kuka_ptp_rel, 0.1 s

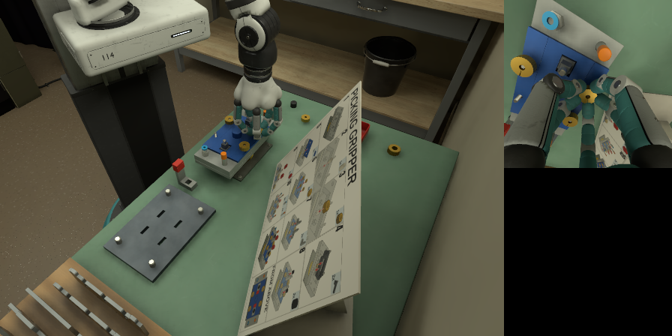R joints -28 27 129 0 24 31, 413 186 84, 0 0 -100, 100 -6 0, 19, tips 0 -17 146, 17 -5 146, 10 14 146, -10 14 146, -16 -5 146. Torso joints 775. Base. Camera 938 -186 636, -57 38 -73, 57 82 -2

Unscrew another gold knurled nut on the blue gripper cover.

PTP_REL {A1 0.00, A2 -0.01, A3 0.00, A4 0.01, A5 0.01, A6 -11.34}
GRIP(3.6)
